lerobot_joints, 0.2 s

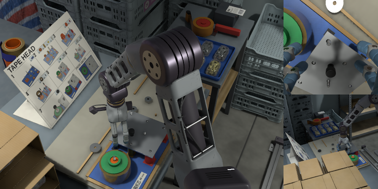R joints 28 19 124 0 37 24, 692 -204 128, 0 0 -100, 63 -78 1, 90, tips 19 -55 147, 18 51 147, -18 51 147, -18 -50 147. Torso joints 334. Base. Camera 232 489 1169, 32 -61 -72, -89 -46 0
{"j1.pos": 27.8, "j2.pos": 18.8, "j3.pos": 123.7, "j4.pos": -0.2, "j5.pos": 37.3, "j6.pos": 23.6, "grip.pos": 72, "thumb_x.pos": 18.6, "thumb_y.pos": -55.0, "thumb_z.pos": 146.6, "index_x.pos": 18.4, "index_y.pos": 51.2, "index_z.pos": 146.7, "middle_x.pos": -18.4, "middle_y.pos": 50.5, "middle_z.pos": 146.7, "ring_x.pos": -18.4, "ring_y.pos": -50.2, "ring_z.pos": 146.6, "t1.pos": 334.4, "forward.pos": 0.0, "left.pos": 0.0, "turn_left.pos": 0.0}

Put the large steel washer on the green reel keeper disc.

{"j1.pos": 26.3, "j2.pos": 20.0, "j3.pos": 122.8, "j4.pos": 0.4, "j5.pos": 36.7, "j6.pos": 29.5, "grip.pos": 59, "thumb_x.pos": 18.6, "thumb_y.pos": -48.0, "thumb_z.pos": 146.6, "index_x.pos": 18.4, "index_y.pos": 39.2, "index_z.pos": 140.8, "middle_x.pos": -18.4, "middle_y.pos": 38.5, "middle_z.pos": 139.8, "ring_x.pos": -18.4, "ring_y.pos": -38.2, "ring_z.pos": 138.6, "t1.pos": 334.4, "forward.pos": 0.0, "left.pos": 0.1, "turn_left.pos": 0.0}
